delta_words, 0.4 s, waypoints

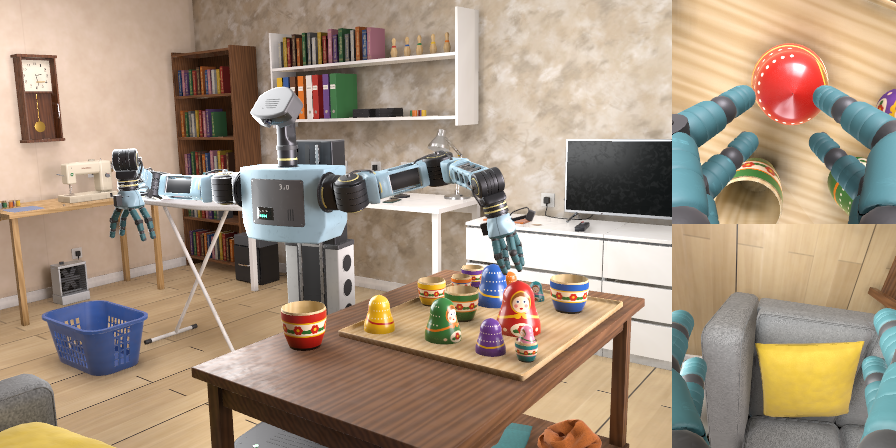R -620 345 1958, 0 100 0, 86 0 -52, 112, tips 19 -66 131, 19 66 131, -19 66 131, -19 -66 131. L 438 405 1662, 27 96 -11, -38 0 -93, 36, tips 19 26 132, 19 -26 131, -19 -27 132, -19 26 132. Base. Camera 1339, -1 17 99, 100 3 0

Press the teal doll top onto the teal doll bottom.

R right 2 up 1 away 1 tipaway 0 L right 2 away 1 tipaway 0 open 1t500500500i500499500m500500500r500500500 B464497587
